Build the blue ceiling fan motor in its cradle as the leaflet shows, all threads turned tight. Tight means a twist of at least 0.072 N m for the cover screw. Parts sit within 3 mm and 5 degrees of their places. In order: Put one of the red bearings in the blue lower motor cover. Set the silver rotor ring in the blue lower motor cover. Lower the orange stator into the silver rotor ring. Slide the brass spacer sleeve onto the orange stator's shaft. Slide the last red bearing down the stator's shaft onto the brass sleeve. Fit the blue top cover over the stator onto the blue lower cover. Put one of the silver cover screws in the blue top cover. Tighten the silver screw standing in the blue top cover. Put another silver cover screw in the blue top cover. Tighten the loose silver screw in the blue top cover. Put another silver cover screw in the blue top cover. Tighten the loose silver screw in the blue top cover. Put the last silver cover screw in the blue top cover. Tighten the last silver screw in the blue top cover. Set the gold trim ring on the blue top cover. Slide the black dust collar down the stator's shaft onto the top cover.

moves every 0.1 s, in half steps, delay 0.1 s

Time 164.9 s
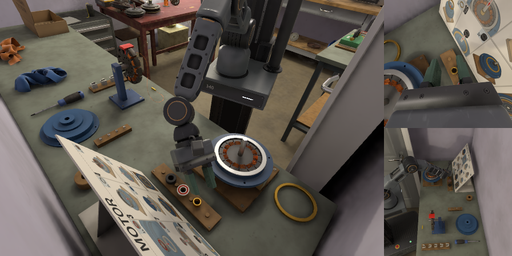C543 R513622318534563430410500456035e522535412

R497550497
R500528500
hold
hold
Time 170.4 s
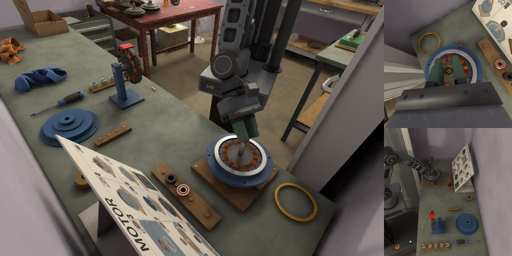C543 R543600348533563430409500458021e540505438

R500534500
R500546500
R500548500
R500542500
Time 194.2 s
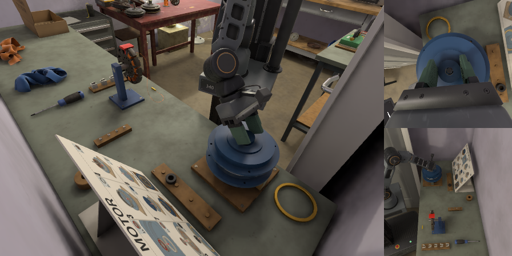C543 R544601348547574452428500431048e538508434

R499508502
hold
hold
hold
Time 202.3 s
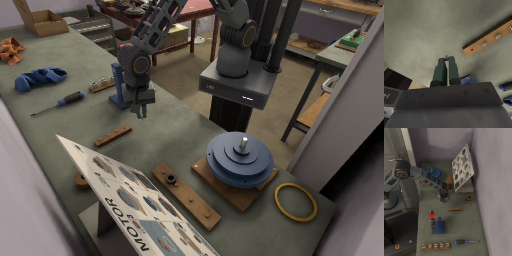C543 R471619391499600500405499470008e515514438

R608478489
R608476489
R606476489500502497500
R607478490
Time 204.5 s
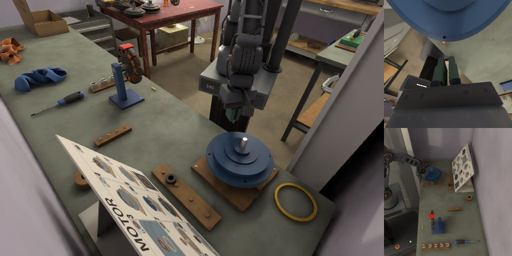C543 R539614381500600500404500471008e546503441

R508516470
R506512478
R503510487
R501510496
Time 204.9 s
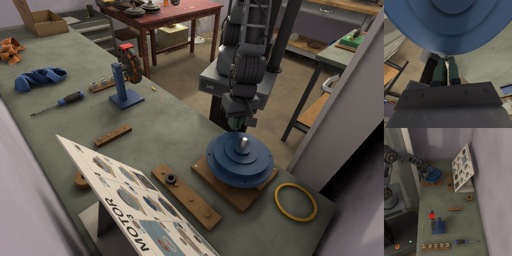C543 R540616377500600500404500472008e546506436

R500512500
R500512500
R500512500
hold
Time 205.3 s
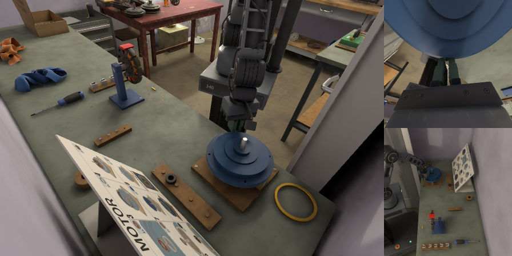C543 R540619377500600500404500472008e546507435

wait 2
R500500500
hold
R500504500
R500506500
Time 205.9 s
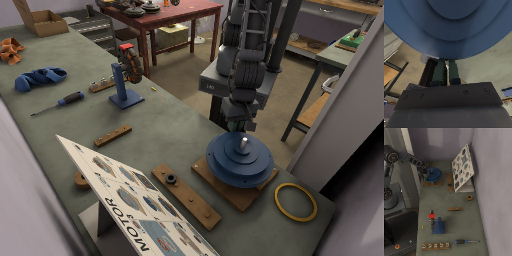C543 R540619377500600500404500472008e546507434

R500506500
R500506500500502500500
R501504498500512500500
R503504500500522500500
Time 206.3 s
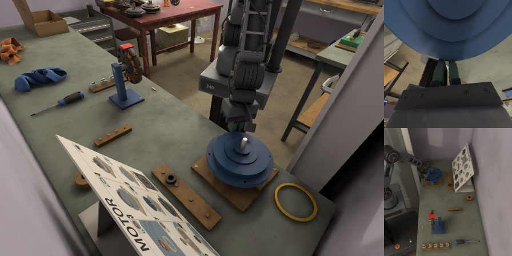C543 R540620377500600500403500475008e546507434

R503504500500528500500
R503504500500526500500
R501500498500516500500
R500498500
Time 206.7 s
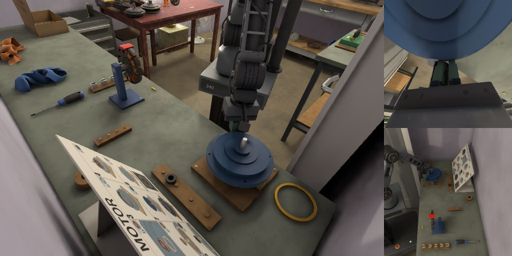C543 R541620377500600500400500492008e546507434

R500494500500502500500
R498492499
R498490499
hold
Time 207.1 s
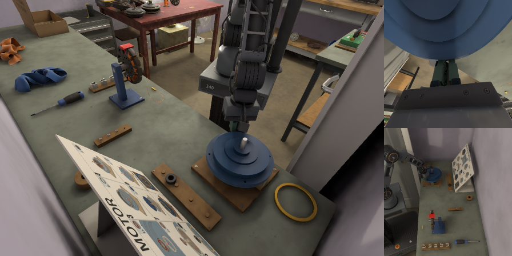C543 R541620377500600501400500492008e546507434

hold
R498494499
R498496499497500500510
R498498499497500500507
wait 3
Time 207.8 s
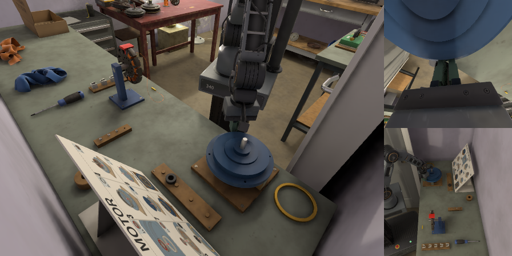C543 R541619377500600500400500492015e546507434

hold
R500498503500498500500
R501490508500486500500
R499482513500472500500
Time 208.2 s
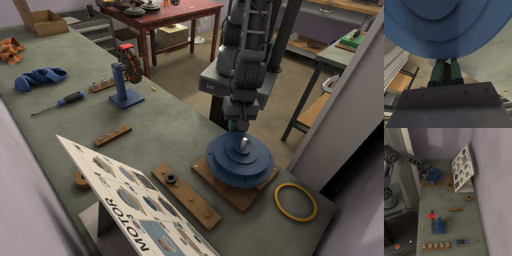C543 R541619377500600500401500488015e546506435

R498486511500452500500
R495496506500438500500
R495502503500428500500
R495502503500422500500
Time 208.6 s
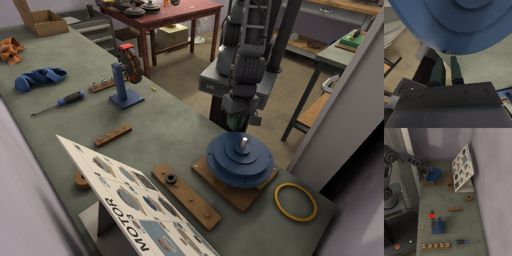C543 R540617379500600500419500442015e546505437

R495502503500420500500
R494502500500420500500
R496502502500420500500
R495502503500424500500
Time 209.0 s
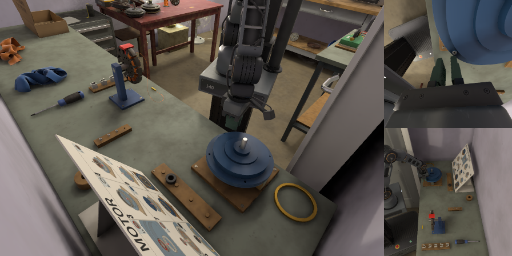C543 R539618380500600500465500406015e545505437

R495502503500434500500
R494502500500446500500
R493508496500464500500
R491514492500482500500
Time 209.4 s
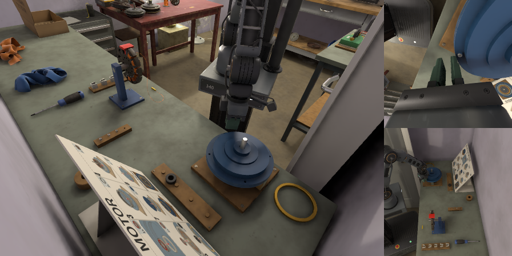C543 R538618380500600500498500400015e545506437

R495514493500494500500
R498510499
R500506500
hold
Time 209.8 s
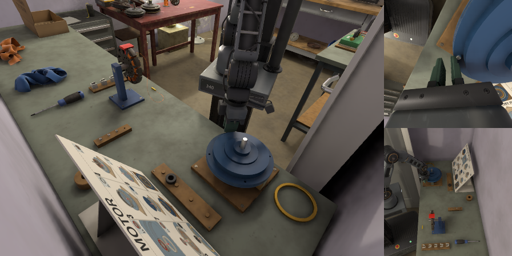C543 R537621379500600499501499400015e544507435

hold
R500504500
R500506500
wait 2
R500502500
R500498500
R500496494
R501494490
R511494491
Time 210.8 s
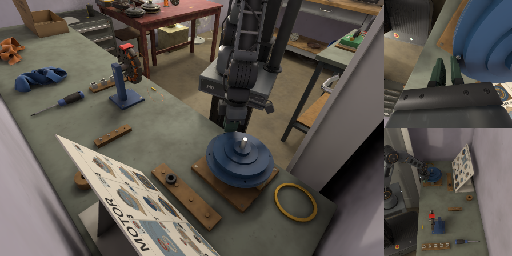C543 R537620378500600500501500400014e544507434

R522496493
R529496491
R531496492497500500486
R531494492
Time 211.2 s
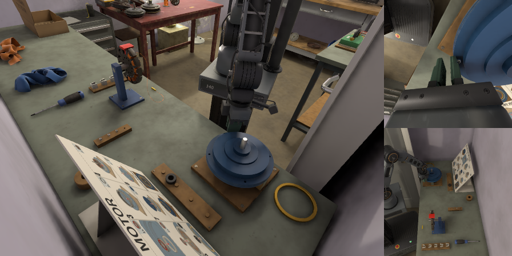C543 R542620379500600501500501400013e546507434

R531494492
R520496502
R501498511
R482498508
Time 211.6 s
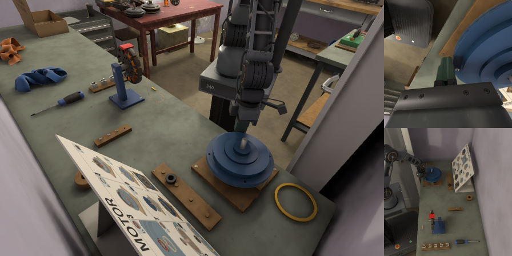C543 R546620378500600500501500400000e548506435

R469500499
R461500493
R463502491
R477502487
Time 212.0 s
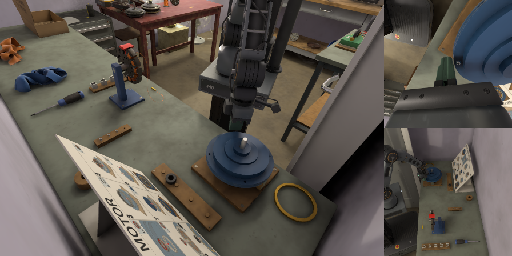C543 R539619378500600500501500400000e545507435

R493502483
R509500489
R522500493
R532502494
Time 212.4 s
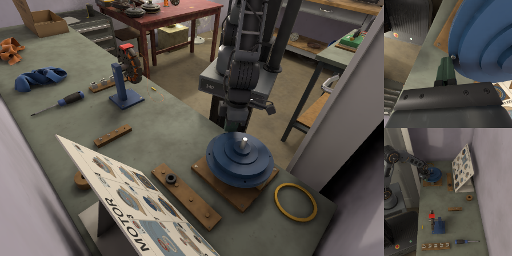C543 R538620376500600500500500400000e545507434

R535502494
R532500494
R531500495
R521500500
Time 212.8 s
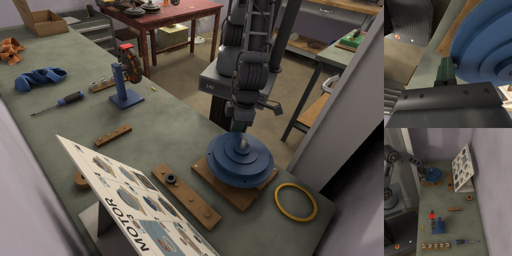C543 R545620377500600501500501400000e547507434

R506498505
R485498505
R468498503
R462500501
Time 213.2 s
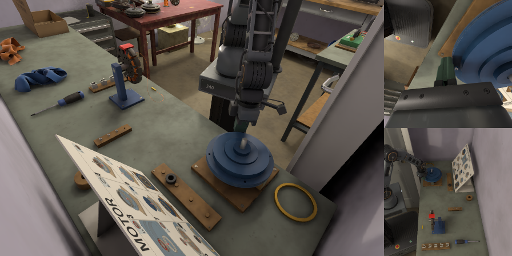C543 R543620377500600500501500400000e546507435

R463500500
R477502493
R492502488
R511502491
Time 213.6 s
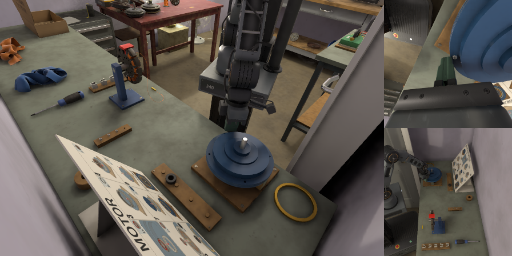C543 R537620376500600500501500400000e544507434

R522502493
R531502492
R531500492
R528500490
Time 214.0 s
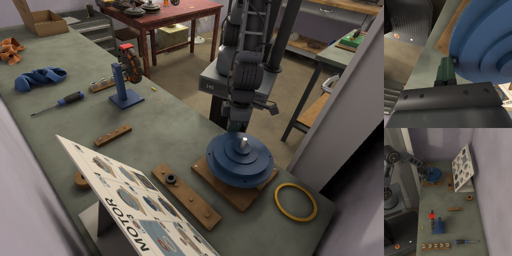C543 R541620376500600501501501400000e546508433

R526500488
R519500487
hold
hold
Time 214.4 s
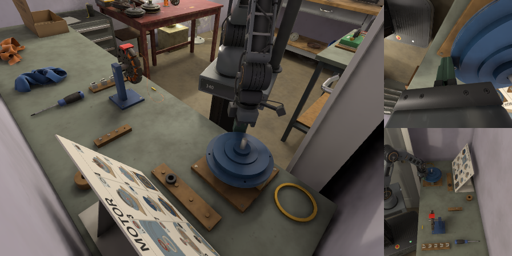C543 R545620376500600501500501400000e548508433

hold
hold
hold
R497500500497482500500
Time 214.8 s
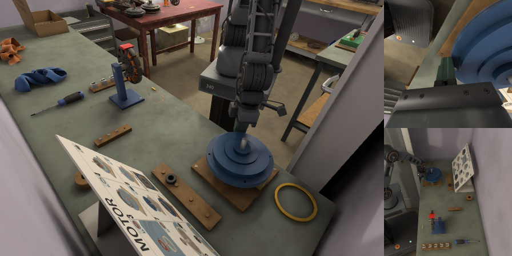C543 R545620376500600501500501400000e548508433

R492500509496466499500
R479500508498462499500
R466498499500462500500
R460500488500462500500
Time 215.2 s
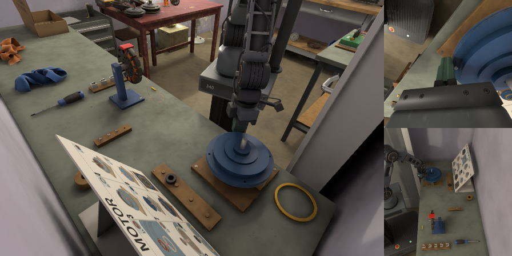C543 R541620377500600500526500403000e546507434

R464502484500464500500
R479502484500478500500
R498500485
R509500492
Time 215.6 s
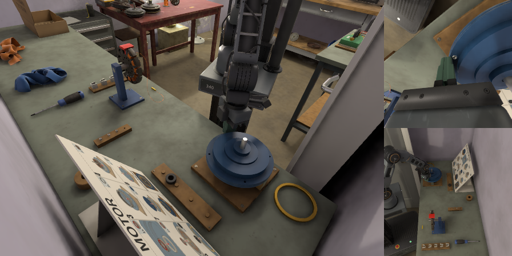C543 R536620374500600500541500409000e544509432

R515500495
R524500491
R530498487
R533498487
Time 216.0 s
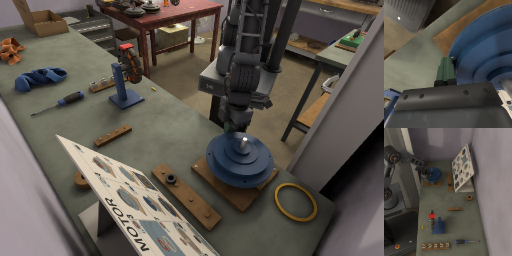C543 R538620375500600502541502409000e545509432

R535498488
R537498488494516498500
R536498486494530498500
R540498485494536498500
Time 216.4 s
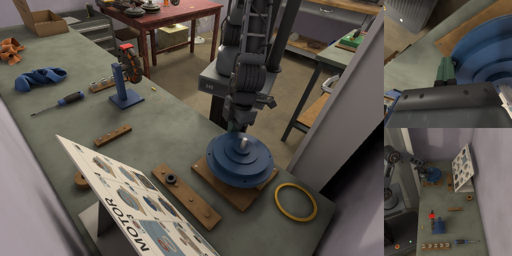C543 R540620376498600503531503405000e546508432

R543498482493538496500
R540498476493538496500
R535498472494534495500
R529498473492520493500
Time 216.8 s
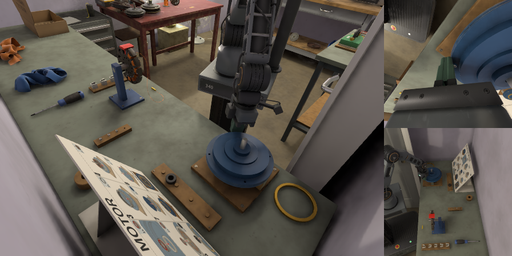C543 R543620377497600503506504400000e548508432

hold
hold
R520498475
R517498475
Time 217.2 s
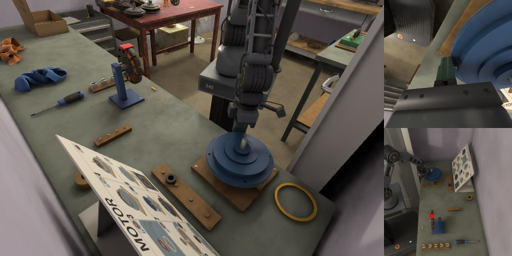C543 R544620376499600503499503400000e548508432

R509498484
R502500494
R499498502
R498494506
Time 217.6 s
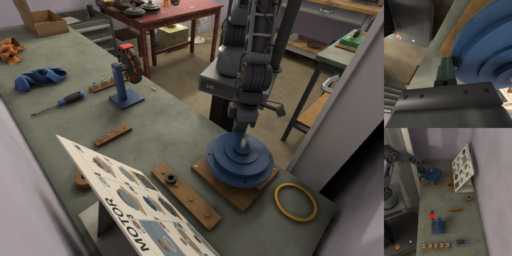C543 R544620377500600501501501400000e547508433

R491478508498500499500
R475462507498504499518
R441464507500506500500
R411478510500508500500
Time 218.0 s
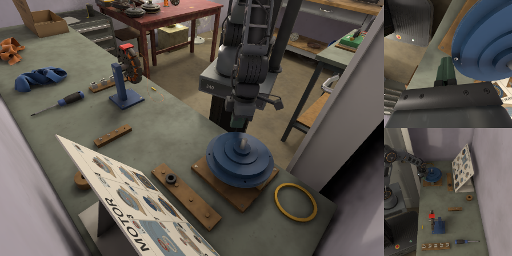C543 R538614378500600500499500400003e545505438

R396494509500510500500
R394502511500510500500
R394508511500508500500
R394512511502508501500
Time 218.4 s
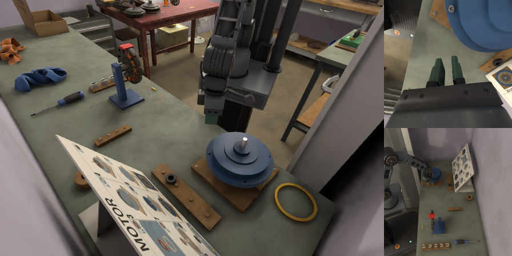C543 R515614380501600500492500400018e536506439

R394512511500508503500
R393512510499510502500
R392512511500510500500
R392512511502510501500
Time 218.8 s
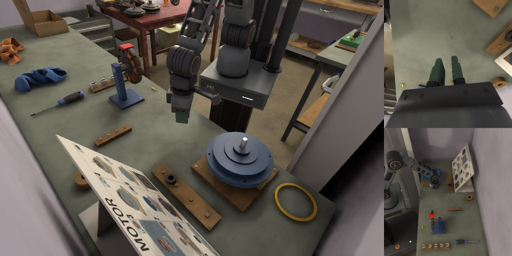C543 R489616383501600500484500401018e526510437

R392512511500510503500
R392512511499510502500
R393512510500508500500
R393512510502508501500
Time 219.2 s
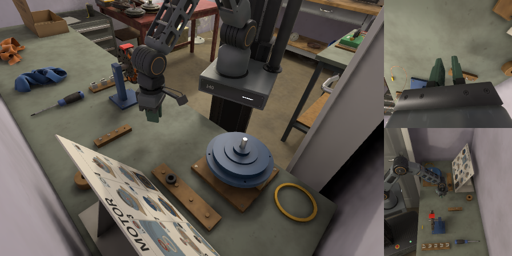C543 R469618385501600500478500402018e514517435

R394510511502510501500
R394512511500510500500
R393514510499510502500
R396520509500510503500
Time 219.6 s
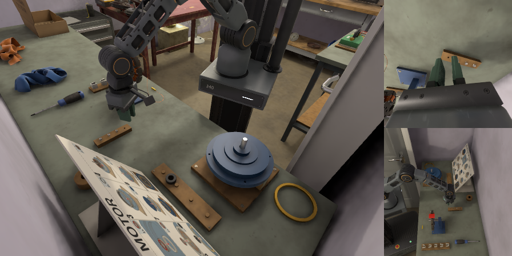C543 R446621387501600500471500404018e501527434

R404526509500508503500
R415534508500506500500
R442538505500506500500
R469538502
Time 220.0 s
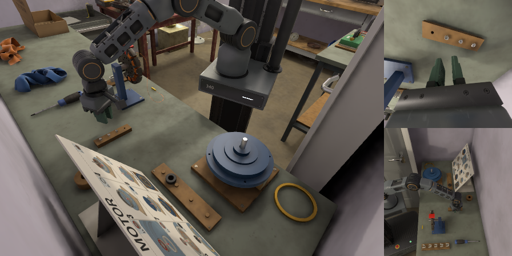C543 R428628390501600500466500406018e491542434

R490522499
R498508499
hold
hold
hold
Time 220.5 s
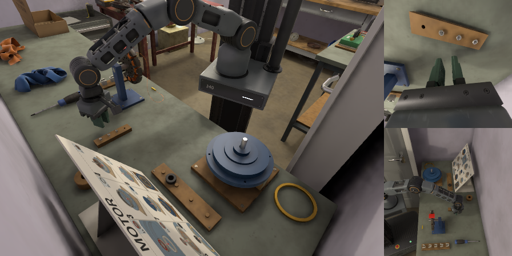C543 R427631389500600500466500406018e490544433

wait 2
R519502493
R539506486
R546508482
R541510483
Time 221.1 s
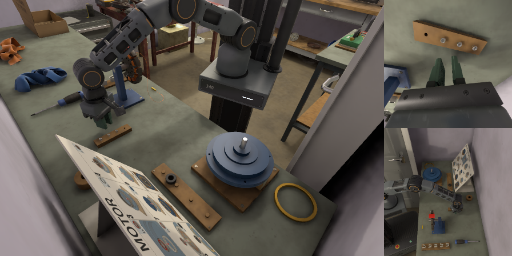C543 R432632387500600500466500406018e493541432

R528514490
R514514496
hold
hold
